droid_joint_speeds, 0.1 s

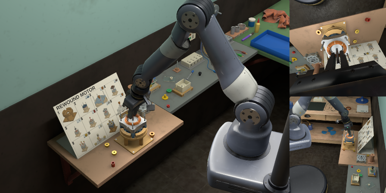R joints 6 43 100 -10 22 22, 523 -61 147, 27 -9 -96, 33 94 0, 16. Torso joints 495. Base. Camera 54 1064 1189, 27 -74 -62, -94 -34 -1

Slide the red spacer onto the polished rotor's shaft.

[-0.02, -0.47, -0.03, 0.15, 0.50, -0.14, 0.85, 0.001, 0.000, 0.000, 0.00]
